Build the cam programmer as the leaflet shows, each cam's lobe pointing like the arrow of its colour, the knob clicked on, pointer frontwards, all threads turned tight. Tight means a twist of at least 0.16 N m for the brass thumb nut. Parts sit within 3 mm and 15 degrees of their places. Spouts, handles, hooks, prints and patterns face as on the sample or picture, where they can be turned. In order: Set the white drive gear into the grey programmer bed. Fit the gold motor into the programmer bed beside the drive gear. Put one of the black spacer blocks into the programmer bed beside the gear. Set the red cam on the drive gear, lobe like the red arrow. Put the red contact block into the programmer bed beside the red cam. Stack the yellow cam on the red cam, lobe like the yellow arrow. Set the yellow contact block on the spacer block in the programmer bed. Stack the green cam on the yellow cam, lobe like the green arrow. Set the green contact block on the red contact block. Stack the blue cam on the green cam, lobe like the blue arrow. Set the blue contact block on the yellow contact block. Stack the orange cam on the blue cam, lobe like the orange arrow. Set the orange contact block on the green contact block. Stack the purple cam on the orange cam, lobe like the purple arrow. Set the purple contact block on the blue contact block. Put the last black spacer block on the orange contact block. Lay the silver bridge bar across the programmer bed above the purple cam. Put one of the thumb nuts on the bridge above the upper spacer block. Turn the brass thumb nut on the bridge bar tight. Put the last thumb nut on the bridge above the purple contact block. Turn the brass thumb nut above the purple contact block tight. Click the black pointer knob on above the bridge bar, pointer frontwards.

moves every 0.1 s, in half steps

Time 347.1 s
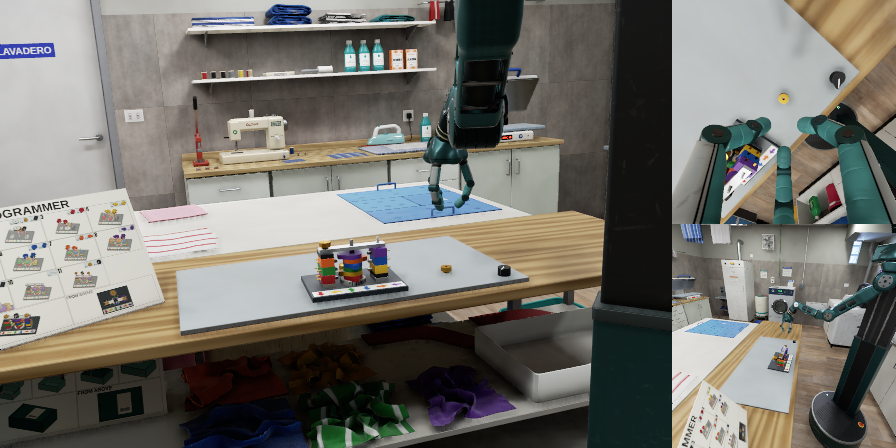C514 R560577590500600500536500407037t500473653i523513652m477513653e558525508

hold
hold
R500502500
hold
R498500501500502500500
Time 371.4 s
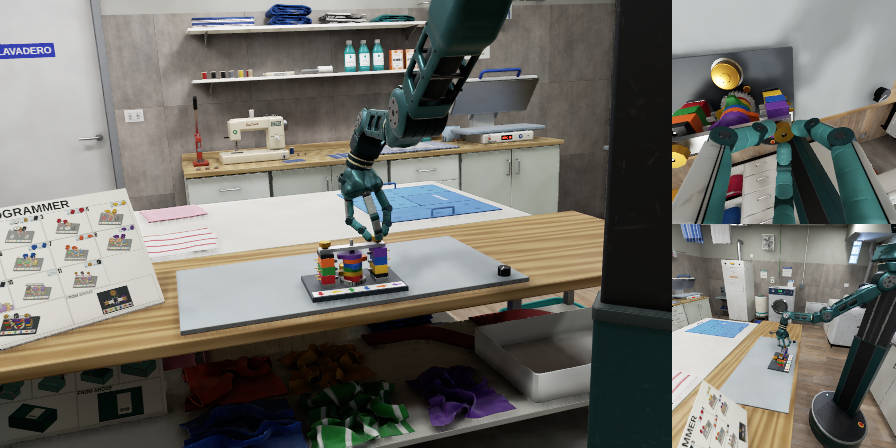C514 R518589575525596485584471453023t500480652i516510652m483510652e534519511

R505500502502606499500t500505498i494496497m504497498
R504500500502588499500i495496497m503497498
R504500500502566499500i496497498m502498499
R502500499500536500500t500504499m501499500
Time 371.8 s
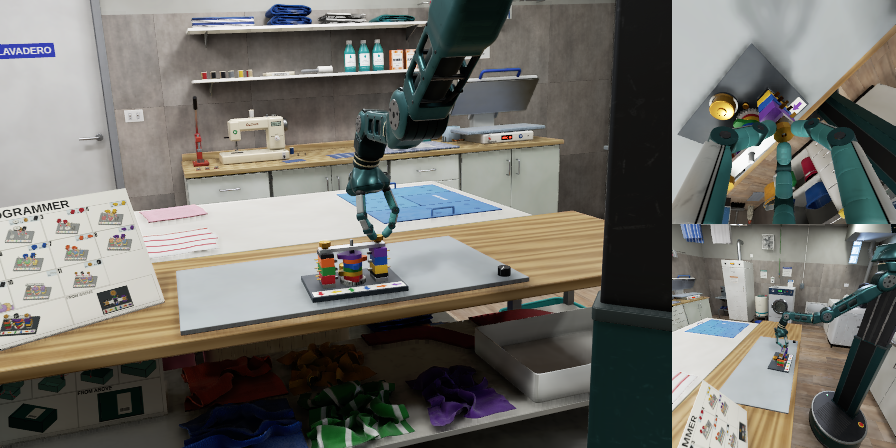C514 R518590575512596475543472414022t500481652i516509652m484510651e534520511

Rm501499500
hold
R501500497501500497500i497497498
Rt500503499i498498499m500499500
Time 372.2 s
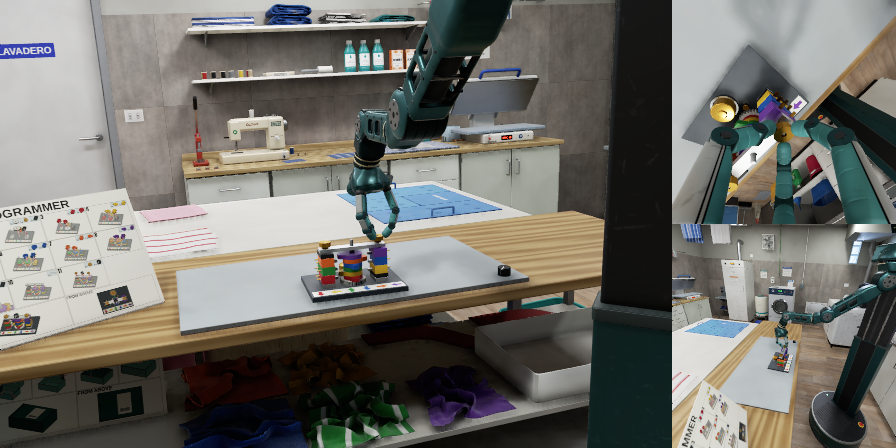C514 R518589575512596475541472413022t500481653i516509652m483510652e534520511

Rt500502499m500499500
Ri499499500m499500500
R502500499500498500500t500501500i499500500
R502500499500496500500t500499500i501500500
R501498497500494500500m499501500
